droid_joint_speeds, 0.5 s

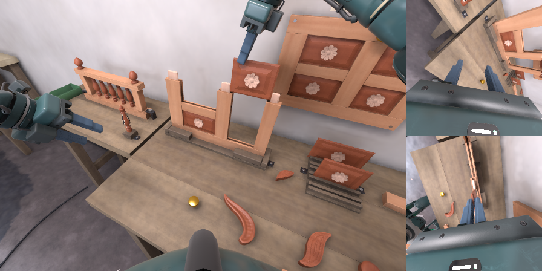R joints 107 18 -79 53 -78 100 -24, 586 -102 343, 8 23 -97, 90 -43 -3, 5. L joints 24 50 3 119 -103 96 47, 448 288 204, 43 -44 -79, 12 -84 53, 51. Torso joints 346. Base. Head 0 42. Camera 113 0 501, 74 0 -67, 0 -100 0

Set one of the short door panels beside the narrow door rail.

[-0.04, 0.02, -0.01, 0.05, -0.01, -0.04, 0.02, 1.00, 0.00, 0.00, 0.00, 0.00, 0.00, 0.00, 0.00, 0.53, 0.000, 0.000, 0.000, 0.000, 0.00, 0.00]
